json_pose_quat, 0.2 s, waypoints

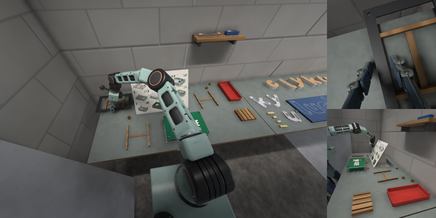R 602 435 39, 1 39 -92, 100 0 1, 42. Base. Head -8 50. Camera -4 124 691, 63 -9 -77, -15 -99 0
{"arm": {"position": [0.602, 0.435, 0.039], "rotation": [0.137, -0.693, -0.693, -0.142], "gripper": 0.042}, "base": [0.000, 0.000, 0.000], "head": [-0.148, 0.880]}

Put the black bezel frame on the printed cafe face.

{"arm": {"gripper": 0.002}}
